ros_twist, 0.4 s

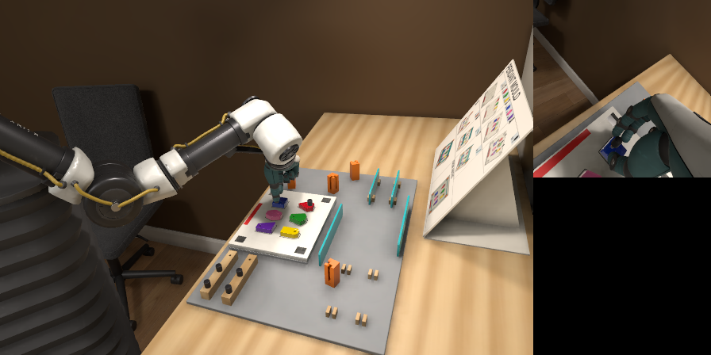R 561 -123 60, -2 7 -100, 50 87 5, 19, tips 15 30 124, 24 64 126, 6 64 125, -10 41 66, -21 39 59. Base. Camera 222 -856 559, 35 80 -49, 89 -45 -10

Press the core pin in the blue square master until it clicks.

twist: {linear: {x: 0.002, y: 0.004, z: 0.039}, angular: {x: -0.03, y: 0.01, z: 0.00}}
gripper: {position: 0.020}
thumb: {thumb_x: 0.000, thumb_y: 0.000, thumb_z: 0.000}
index: {index_x: 0.000, index_y: 0.000, index_z: 0.000}
middle: {middle_x: 0.000, middle_y: 0.000, middle_z: 0.000}
ring: {ring_x: 0.000, ring_y: 0.000, ring_z: 0.000}
little: {little_x: 0.000, little_y: 0.000, little_z: 0.000}
cmd_vel: {linear: {x: 0.000, y: 0.000}, angular: {z: 0.000}}
